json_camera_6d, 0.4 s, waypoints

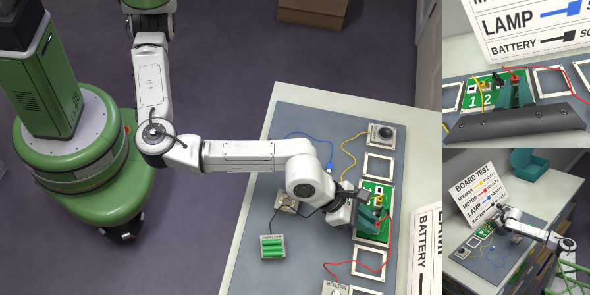R 344 178 1096, 76 50 41, -26 81 -52, 15. Camera 1075, -2 -54 -84
{"arm": {"position": [0.344, 0.178, 1.096], "rotation": [0.593, -0.295, -0.749, -0.257, 0.813, -0.523], "gripper": 0.015}}

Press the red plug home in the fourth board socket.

{"arm": {"position": [0.344, 0.176, 1.095], "rotation": [0.605, -0.285, -0.743, -0.255, 0.815, -0.521], "gripper": 0.000}}
